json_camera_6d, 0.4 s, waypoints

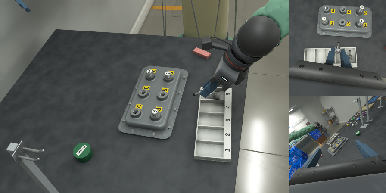R -312 -307 925, 65 67 -36, -74 67 -9, 110. L 166 -19 820, -38 53 75, 42 -63 66, 19. Camera 718, -15 -66 -74
{"right": {"position": [-0.312, -0.307, 0.925], "rotation": [-0.187, -0.324, -0.927, -0.737, 0.670, -0.085], "gripper": 0.110}, "left": {"position": [0.166, -0.019, 0.820], "rotation": [-0.825, -0.565, -0.021, 0.415, -0.631, 0.656], "gripper": 0.019}}

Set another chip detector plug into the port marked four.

{"right": {"position": [-0.313, -0.307, 0.926], "rotation": [-0.187, -0.325, -0.927, -0.738, 0.670, -0.086], "gripper": 0.110}, "left": {"position": [0.086, -0.032, 0.800], "rotation": [-0.743, -0.528, 0.411, 0.662, -0.496, 0.561], "gripper": 0.000}}
